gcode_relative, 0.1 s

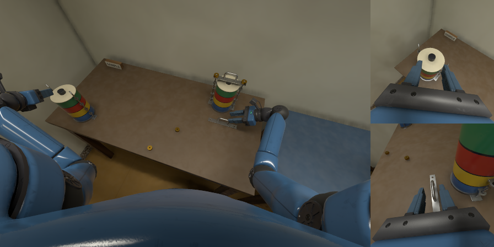R 558 -217 833, 20 80 -57, 97 -24 0, 36. L 482 645 1044, 77 21 -60, 26 -96 0, 50. Base. Camera 96 5 1537, 50 4 -87, 7 -100 0

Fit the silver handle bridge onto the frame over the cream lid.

T1 G91 G1 X1.5 Y6.6 Z-3.1 A0.3 B0.0 C-0.2 S36.4
